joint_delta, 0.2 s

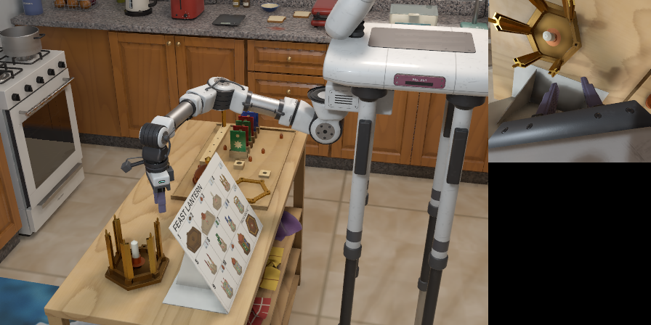R joints -2 106 -92 80 -74 90 48, 671 401 196, 1 1 -100, 56 -83 0, 43. Torso joints 669. Base. Camera 51 1801 1181, 22 -84 -49, -97 -24 -2

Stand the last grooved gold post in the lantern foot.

R594504526587502502522502 B500500500
